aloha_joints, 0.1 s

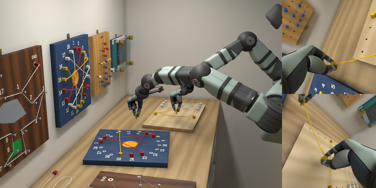R joints 143 -11 33 93 39 -15 22, 567 -36 910, 0 -1 -100, 97 -25 1, 2, tips 12 28 105, 13 48 106, 6 38 53, -8 36 48. L joints 119 4 32 52 25 -28 -32, 708 114 906, 0 -1 -100, -97 26 0, 2, tips 12 -29 105, 13 -49 106, 5 -38 52, -8 -36 47. Torso joints 602. Base. Camera -160 1566 1482, 48 -83 -27, -87 -50 -1
[2.075, 0.061, 0.551, 0.905, 0.439, -0.494, -0.556, 0.02, 0.012, -0.029, 0.105, 0.013, -0.049, 0.106, 0.005, -0.038, 0.052, -0.008, -0.036, 0.047, 2.489, -0.185, 0.579, 1.616, 0.682, -0.267, 0.379, 0.03, 0.012, 0.028, 0.105, 0.013, 0.048, 0.106, 0.006, 0.038, 0.053, -0.008, 0.036, 0.048, 0.602, 0.000, 0.000, 0.000]

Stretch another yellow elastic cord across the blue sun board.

[2.067, 0.043, 0.548, 0.884, 0.444, -0.503, -0.553, 0.00, 0.014, -0.047, 0.099, 0.016, -0.031, 0.100, 0.005, -0.038, 0.052, -0.008, -0.036, 0.046, 2.485, -0.173, 0.573, 1.620, 0.675, -0.260, 0.373, 0.00, 0.013, 0.043, 0.100, 0.015, 0.034, 0.101, 0.006, 0.038, 0.053, -0.008, 0.035, 0.048, 0.602, -0.004, 0.013, 0.035]
